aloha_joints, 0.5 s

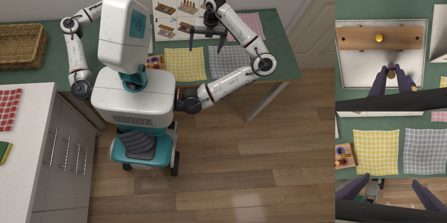R joints 143 58 -108 107 -55 108 -129, 356 -285 217, 0 0 -100, 0 -100 0, 128. L joints 107 24 -101 71 106 -92 63, 551 150 67, 0 0 -100, 30 -95 0, 25. Torso joints 205. Base. Camera -346 -195 1002, 40 6 -92, 12 -99 -2
[1.868, 0.426, -1.756, 1.247, 1.845, -1.601, 1.105, 0.20, 2.491, 1.006, -1.877, 1.868, -0.963, 1.888, -2.256, 1.00, 0.205, 0.000, 0.000, 0.000]

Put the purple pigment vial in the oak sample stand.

[1.999, 0.396, -1.690, 1.269, 1.934, -1.734, 1.185, 0.14, 2.490, 1.008, -1.877, 1.871, -0.965, 1.886, -2.256, 1.00, 0.206, 0.000, 0.000, 0.000]
